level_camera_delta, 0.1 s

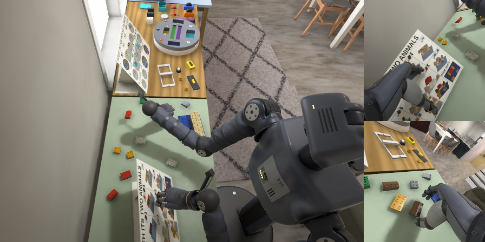R -19 1104 755, -6 100 6, 77 0 64, 59, tips 15 10 124, 24 84 125, 6 84 125, -10 40 66, -22 39 59. L 48 957 260, 0 100 0, 94 0 -34, 96, tips 15 12 123, 21 -106 124, 4 -106 125, -13 -107 122, -28 -104 102. Base. Camera 1159, 6 83 55, 100 -8 0

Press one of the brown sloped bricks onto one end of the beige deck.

R501516501499501499499t500500501m500500501r500500500l500500500 L500500500 B500500500
